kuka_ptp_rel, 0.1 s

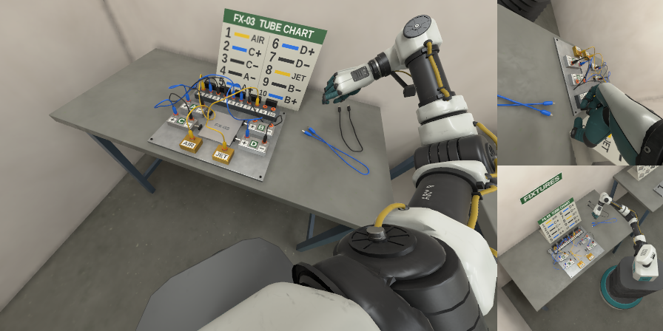R joints 38 78 77 114 -95 -91, 455 -547 137, 36 0 -93, 14 99 5, 11, tips 17 29 106, 18 65 108, 6 43 74, -10 41 66, -21 39 60. Torso joints 208. Base. Head -27 48. Camera 140 -42 487, 46 -30 -84, -45 -89 7

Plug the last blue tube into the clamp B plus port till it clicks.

PTP_REL {A1 0.14, A2 -0.13, A3 -0.09, A4 -0.15, A5 -0.12, A6 0.00}
GRIP(10.3)
SET_base({forward -13.0, left -13.1, turn_left 1.31})
